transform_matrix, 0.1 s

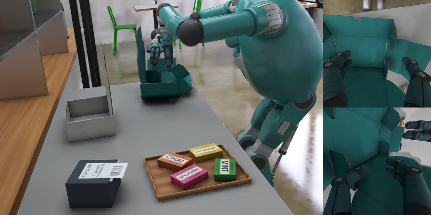R 539 -75 106, 9 87 -48, -12 49 87, 39, tips 0 -29 145, 12 27 147, -12 27 147. L 461 82 146, 0 -1 -100, 1 100 -1, 118, tips 0 68 146, 12 -67 147, -12 -67 147. Base. Camera 443 1693 550, 4 -93 -35, -100 -1 -8
right matrix: -0.989 -0.116 0.093 0.539 0.026 0.485 0.874 -0.075 -0.147 0.867 -0.477 0.106; gripper: 0.039; thumb: 0.000 -0.029 0.145; index: 0.012 0.027 0.147; middle: -0.012 0.027 0.147
left matrix: -1.000 0.008 -0.001 0.461 0.008 1.000 -0.008 0.082 0.001 -0.008 -1.000 0.146; gripper: 0.118; thumb: 0.000 0.068 0.146; index: 0.012 -0.067 0.147; middle: -0.012 -0.067 0.147
base: 0.000 0.000 0.000

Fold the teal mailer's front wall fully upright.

right matrix: -0.989 -0.115 0.092 0.540 0.025 0.481 0.876 -0.075 -0.145 0.869 -0.473 0.102; gripper: 0.044; thumb: 0.000 -0.034 0.146; index: 0.012 0.028 0.147; middle: -0.012 0.028 0.147
left matrix: -1.000 0.008 -0.006 0.454 0.008 1.000 -0.009 0.087 0.006 -0.009 -1.000 0.142; gripper: 0.111; thumb: 0.000 0.065 0.146; index: 0.012 -0.062 0.147; middle: -0.012 -0.063 0.147
